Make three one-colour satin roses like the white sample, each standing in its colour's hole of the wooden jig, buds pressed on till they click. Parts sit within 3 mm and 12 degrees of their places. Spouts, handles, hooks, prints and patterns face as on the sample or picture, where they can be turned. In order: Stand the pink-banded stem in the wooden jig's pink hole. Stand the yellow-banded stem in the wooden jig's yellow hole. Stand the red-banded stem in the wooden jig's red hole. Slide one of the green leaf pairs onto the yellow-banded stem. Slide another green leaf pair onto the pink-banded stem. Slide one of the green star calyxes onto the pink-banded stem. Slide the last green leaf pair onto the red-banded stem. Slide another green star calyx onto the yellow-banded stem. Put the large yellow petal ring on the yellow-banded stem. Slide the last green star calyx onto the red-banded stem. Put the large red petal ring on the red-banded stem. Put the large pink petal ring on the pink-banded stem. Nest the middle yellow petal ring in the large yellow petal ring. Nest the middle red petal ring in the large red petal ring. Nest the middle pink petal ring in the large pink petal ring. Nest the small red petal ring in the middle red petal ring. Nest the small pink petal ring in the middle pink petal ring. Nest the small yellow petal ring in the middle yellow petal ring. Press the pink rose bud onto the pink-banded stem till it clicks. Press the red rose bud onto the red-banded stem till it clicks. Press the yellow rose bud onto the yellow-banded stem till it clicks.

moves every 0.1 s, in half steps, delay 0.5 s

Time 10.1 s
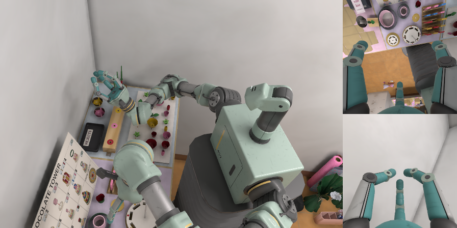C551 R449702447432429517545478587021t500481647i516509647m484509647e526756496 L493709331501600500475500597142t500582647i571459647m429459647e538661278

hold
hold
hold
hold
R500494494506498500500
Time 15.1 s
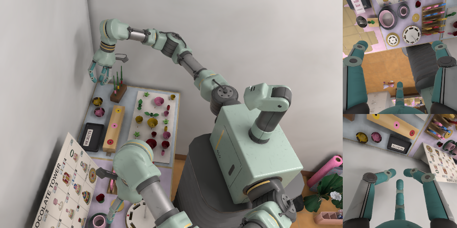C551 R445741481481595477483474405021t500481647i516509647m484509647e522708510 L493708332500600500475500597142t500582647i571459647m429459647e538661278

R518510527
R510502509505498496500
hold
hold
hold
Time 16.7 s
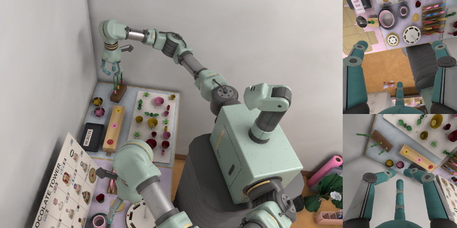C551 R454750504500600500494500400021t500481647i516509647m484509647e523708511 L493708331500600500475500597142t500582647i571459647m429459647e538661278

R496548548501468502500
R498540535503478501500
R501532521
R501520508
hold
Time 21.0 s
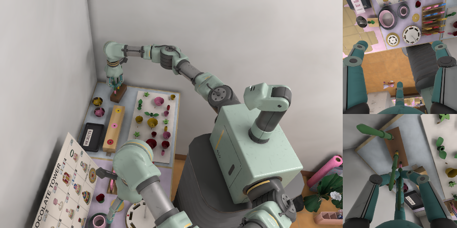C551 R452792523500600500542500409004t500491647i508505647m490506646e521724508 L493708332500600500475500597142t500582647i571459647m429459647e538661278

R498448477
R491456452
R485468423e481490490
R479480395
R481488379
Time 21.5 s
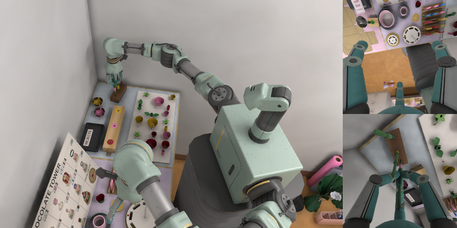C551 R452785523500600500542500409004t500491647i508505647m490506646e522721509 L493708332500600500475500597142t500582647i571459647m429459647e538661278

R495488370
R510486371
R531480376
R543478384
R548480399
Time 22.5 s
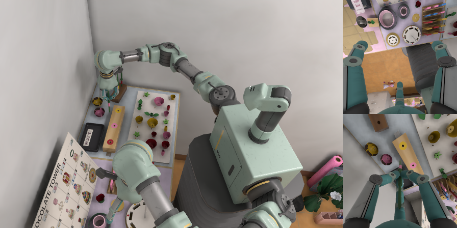C551 R452775484500600501542501409004t500491647i508505647m490506646e519718507 L493708331501600500475500597142t500582647i571459647m429459647e538661278

R503502497
hold
hold
hold
hold
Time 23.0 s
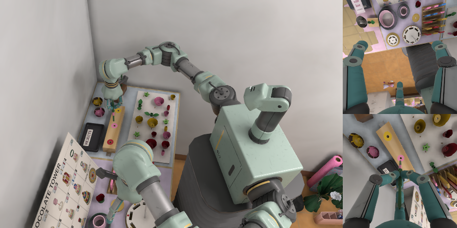C551 R458775471500600500542500409004t500491647i508505647m490506646e519718507 L493708331501600500475500597142t500582647i571459647m429459647e538661278

R502500499
R504506499
R504520501
R504530501
R504534501
R504530499
R502526499
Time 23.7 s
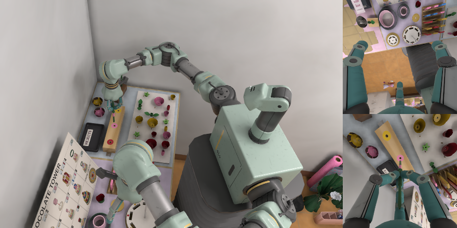C551 R458775471500600500542500409004t500491647i508505647m490506646e519718507 L493708331500600500475500597142t500582647i571459647m429459647e538661278

R501522497
R501526496m503498499
R502530493
R502530495
R502526495
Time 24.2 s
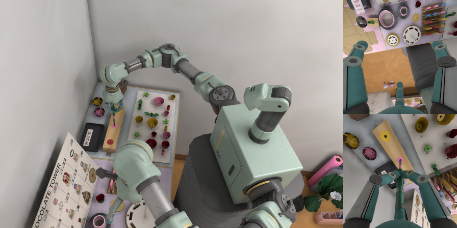C551 R458781471500600500542500409004t500491647i508505647m490506646e519721507 L493708332500600500475500597142t500582647i571459647m429459647e538661278

R503518497
hold
R504502499
hold
hold
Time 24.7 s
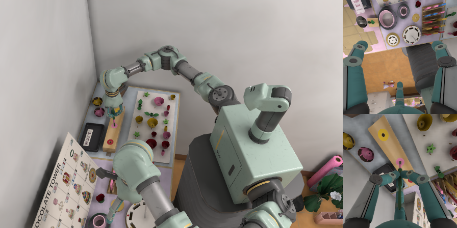C551 R458788470500600500542500409004t500491647i508505647m490505647e519723506 L493708331500600500475500597142t500582647i571459647m429459647e538661278

hold
R502496499t500502499i497498498m503499499
Rt500501499i499499499m501500499
Rt500499500i501500500m499500500
Rt500498500i502501500m498501500
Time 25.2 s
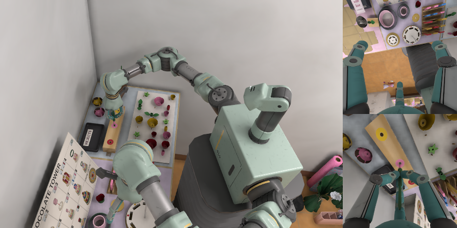C551 R458791470500600500542500409004t500491647i508505647m490505647e519725506 L493708331500600500475500597142t500582647i571459647m429459647e538661278

Rt500496500i503502500m497502500
Rt500496500i504502500m496502500
Rt500493500i506503500m495503500
Rm497502500
hold
hold
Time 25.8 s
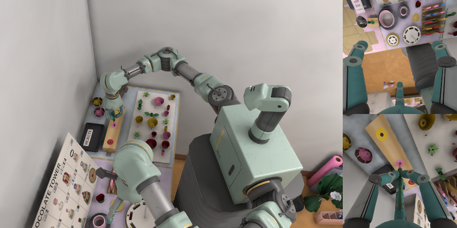C551 R458791470500600500542500409007t500489647i510506647m488506647e519725506 L493708331500600500475500597142t500582647i571459647m429459647e538661278

hold
R504494499
R504488499
R504476499
R502462499
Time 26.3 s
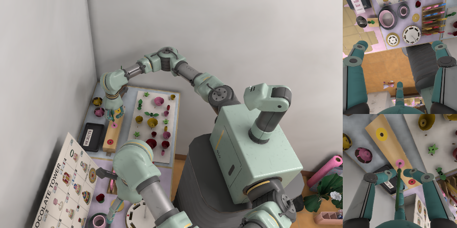C551 R458791470500600500542500409020t500482647i515509647m484509647e519725506 L493708331500600500475500597142t500582647i571459647m429459647e538661278

R502446499
R502432499
R504426499
R504426499
R502432499
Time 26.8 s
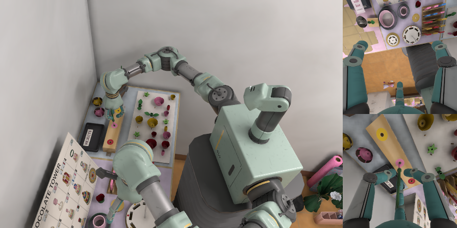C551 R458789470500600500542500409021t500482647i516509647m484509647e519724506 L493708332500600500475500597142t500582647i571459647m429459647e538661278

R501436504
R501438519
R500440540
R499450573
R498464599 L504498499
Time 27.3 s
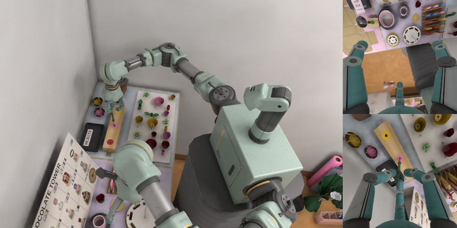C551 R458775470500600500542500409021t500482647i516509647m484509647e519719507 L493708331500600500475500597142t500582647i571459647m429459647e538661278

R494482619
R493494628
R493502632
R495504632
R493506628
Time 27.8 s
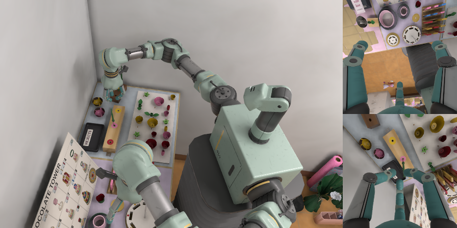C551 R458763479500600500542500409021t500482647i516509647m484509647e520714509 L493708331500600500475500597142t500582647i571459647m429459647e538661278

R494504624
R495506610
R497508592
R498512565
R500512540
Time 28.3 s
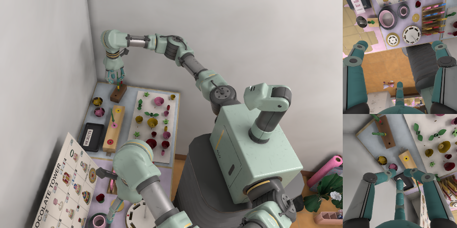C551 R455763510500600499542499409021t500482647i516509647m484509647e526713512 L493708331500600500475500597142t500582647i571459647m429459647e538661278

R502510518
R502506506
hold
hold
hold
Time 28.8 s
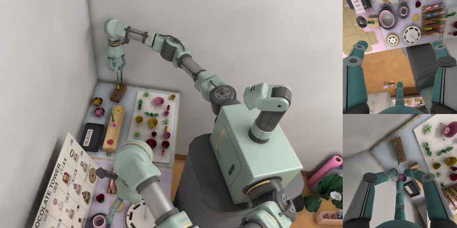C551 R454766530500600499542499409021t500482647i516509647m484509647e522714510 L493708332500600500475500597142t500582647i571459647m429459647e538661278

R506500498
R508508499
R513528500
R513550500
R510568498
R506578498
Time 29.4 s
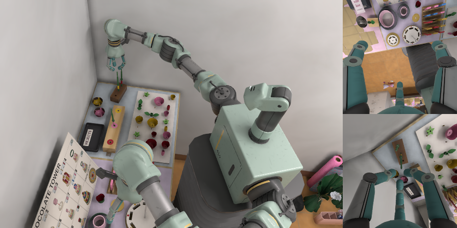C551 R454767531500600500542500409021t500482647i516509647m484509647e521715509 L493708331500600500475500597142t500582647i571459647m429459647e538661278

R504578499
R504572499
R504554499
R504536499t500503500i497499500m503499500
R504520499t500504499i495497498m504498498
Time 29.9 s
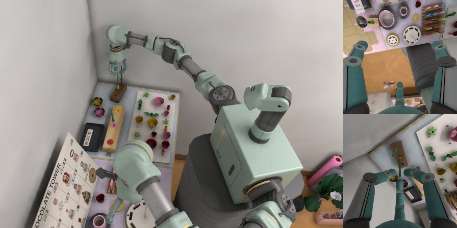C551 R455779531500600500542500409021t500482647i516509647m484509647e523718510 L493708331500600500475500597142t500582647i571459647m429459647e538661278

R504510499t500502500i498499500m502499500
Rt500503499i496498498m503498499
Rt500500501i501500501m500500501
hold
Rt500504501i497498501m503498501
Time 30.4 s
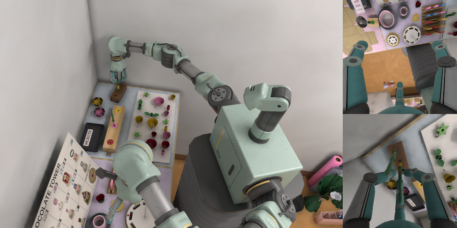C551 R455791531500600500542500409018t500483647i515509647m485509647e522722509 L493709331501600500475500597142t500582647i571459647m429459647e538661278

Rt500506500
Rt500506500i495497500m504497500
Rt500506500i495497500m505497500
Rt500502499i499499499m501499499
Rt500504498i495497497m505497497
Rt500504497i495497496
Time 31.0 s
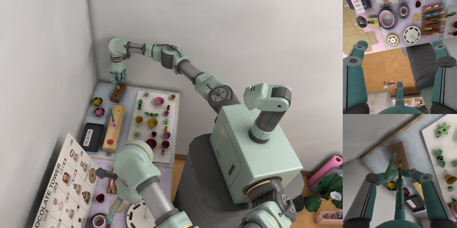C551 R455792531500600500542500409013t500486647i513507647m487507647e522723509 L493708331500600500475500597142t500582647i571459647m429459647e538661278

hold
hold
R505494496
R505490496
R504482499
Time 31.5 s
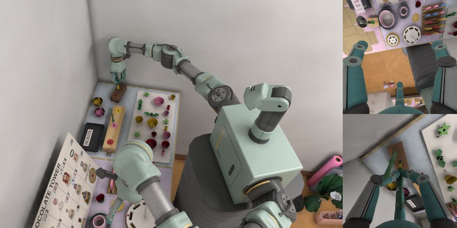C551 R455792531500600500542500409005t500491647i509505647m490506647e522723509 L493708331500600500475500597142t500582647i571459647m429459647e538661278

R504472499
R503462497
R502454495e496480501
R504450492
R505448485
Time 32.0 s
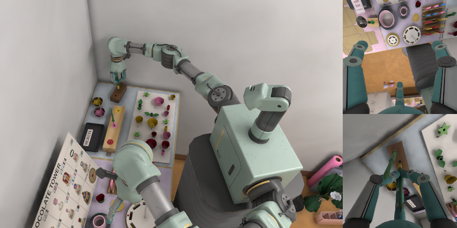C551 R455792531500600500542500409004t500491647i509505647m491505647e523723509 L493708331500600500475500597142t500582647i571459647m429459647e538661278

R508452463
R510458439
R513464412
R515468395
R516474386
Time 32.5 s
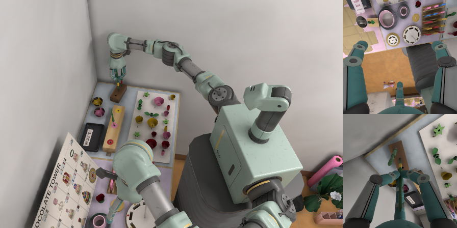C551 R455784531500600500542500409004t500491647i509505646m491505647e523719510 L493708331500600500475500597142t500582647i571459647m429459647e538661278

R517480388
R515486401
R512492417
R510498441
R508504463
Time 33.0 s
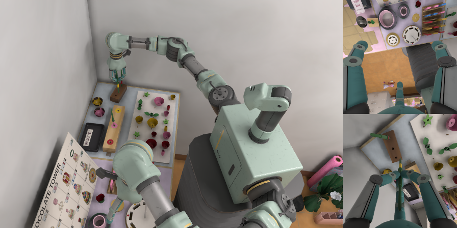C551 R457776517500600501542501409004t500491647i509505646m491505647e528715513 L493708331500600500475500597142t500582647i571459647m429459647e538661278

R506504481
R504504492
hold
hold
hold
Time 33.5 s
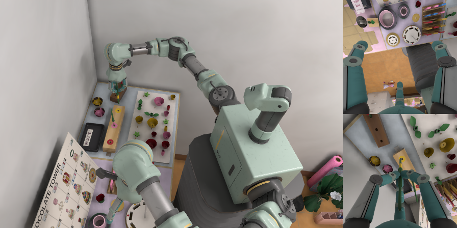C551 R459774497500600501542501409004t500491647i509505646m491505647e529715514 L493709331501600500475500597142t500582647i571459647m429459647e538661278

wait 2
R501500497i496498498m505498497
R501506497
R499520496
R496530495
R496534495
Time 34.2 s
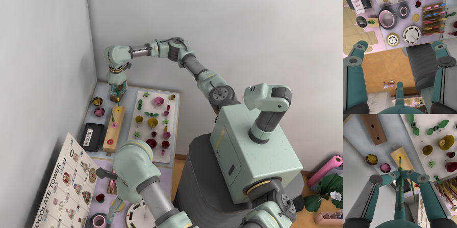C551 R460775495500600500542500409004t500491647i509505646m491505647e528715513 L493708331500600500475500597142t500582647i571459647m429459647e538661278

R499532496
R504526499
R506522500
R507524502
R508532504
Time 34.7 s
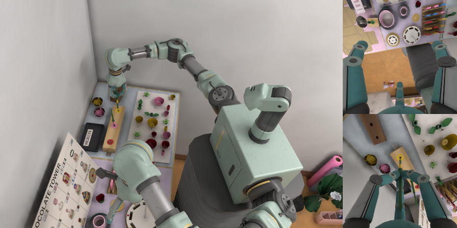C551 R459779494500600500542500409004t500491647i509505647m491506646e528717513 L493708331500600500475500597142t500582647i571459647m429459647e538661278

R508536504
R507532502
R504522501
R506516500m503497499
hold
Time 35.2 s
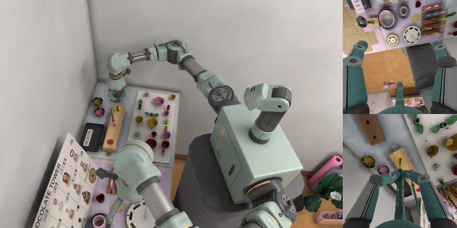C551 R459785494500600500542500409004t500491647i509505647m491506646e527719513 L493708331500600500475500597142t500582647i571459647m429459647e538661278

hold
hold
R503512501
R504506499
R504490499
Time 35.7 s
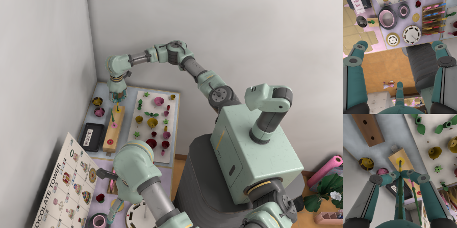C551 R460789495499600500542500409003t500491647i509505646m492505645e528720513 L494708331500600500475500597142t500582647i571459647m429459647e538661278

R506472498
R504452501
R504438499
R502436495
R500444494i495497498m505497498
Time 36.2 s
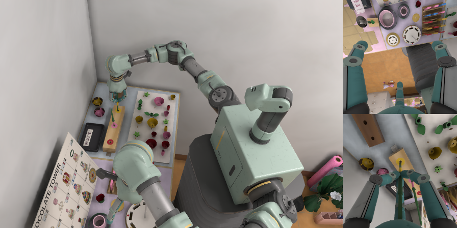C551 R460789495499600500542500409004t500491647i509505646m492505646e528720513 L493709331500600500475500597142t500582647i571459647m429459647e538661278

R496458495
R497474497
hold
hold
hold
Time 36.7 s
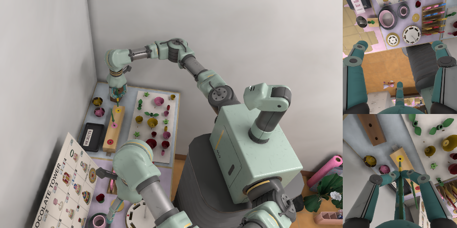C551 R460779495500600500542500409004t500491647i509505647m491505646e528717513 L493708331500600500475500597142t500582647i571459647m429459647e538661278

hold
R503496497
hold
hold
hold
hold
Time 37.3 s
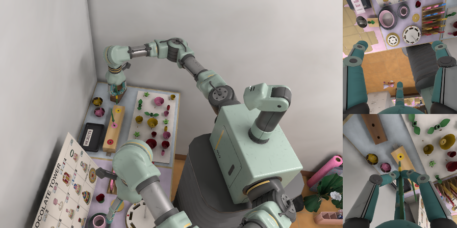C551 R459775494500600500542500409004t500491647i509505647m491505647e528716513 L493709332501600500475500597142t500582647i571459647m429459647e538661278

R502498499
hold
hold
hold
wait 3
R504500501
